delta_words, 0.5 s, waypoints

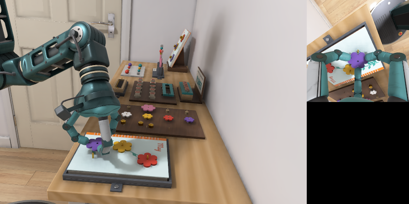R -104 322 460, 0 100 0, -50 0 87, 39, tips 0 -28 137, 24 14 136, -24 14 137. Camera 371, 3 40 92, 100 -9 0

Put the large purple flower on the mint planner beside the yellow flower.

R left 8 down 15 near 13 cw 1 close 15t500506497i493496497m508496496
